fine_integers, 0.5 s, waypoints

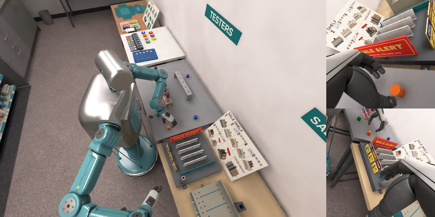R 280 -484 188, 0 0 -100, 50 86 0, 96, tips 15 -12 123, 24 105 124, 4 106 125. L 359 25 78, 0 0 -100, -93 36 0, 54, tips 15 -12 124, 24 -81 125, 6 -81 125. Base. Camera 355 -535 1114, -4 56 -83, 100 4 -2
27980,-48406,18804,8216,30319,-27,9600,1509,-1200,12308,2399,10535,12437,421,10632,12533,35876,2514,7778,-17727,25896,-59,5407,1510,-1207,12434,2385,-8082,12519,600,-8146,12540,0,0,0

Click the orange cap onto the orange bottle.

27993,-48402,18796,8238,30319,-1,9600,1500,-1198,12309,2322,10564,12425,414,10632,12533,35779,2461,6533,-18180,25633,-7,5448,1521,-1153,12431,2382,-8154,12513,603,-8151,12536,11,-4,-3
